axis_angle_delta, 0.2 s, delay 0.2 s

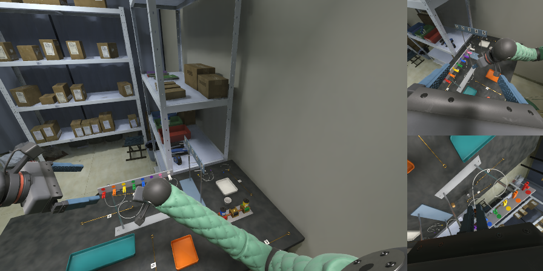R 687 -69 285, 64 16 -75, 30 85 43, 7. L 596 73 522, 39 -72 -58, -92 -26 -29, 110. Camera 142 -41 860, 77 -42 -48, -48 -88 0

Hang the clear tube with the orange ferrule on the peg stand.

right position: 4.6 9.0 2.7; rotation: -0.44 0.14 0.89 33.1; gripper: 0.6
left position: 0.0 0.0 0.0; rotation: -0.97 0.04 -0.22 0.1
